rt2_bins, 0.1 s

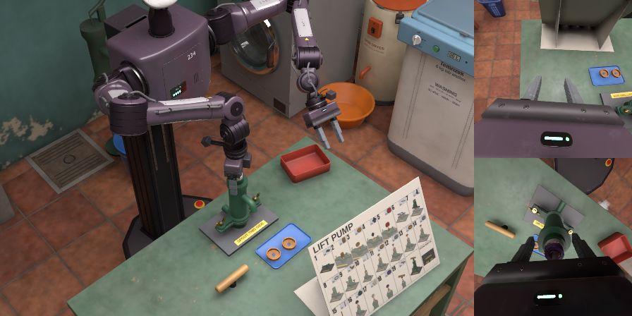R 432 -94 216, 0 0 -100, -50 86 0, 76. L 553 237 211, 69 -20 -70, -27 -96 0, 46. Base. Camera 1274 -976 1547, -48 51 -71, 74 67 -3

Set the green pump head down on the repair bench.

0 128 128 128 128 128 86 78 128 128 128 128 128 128 148 128 128 128
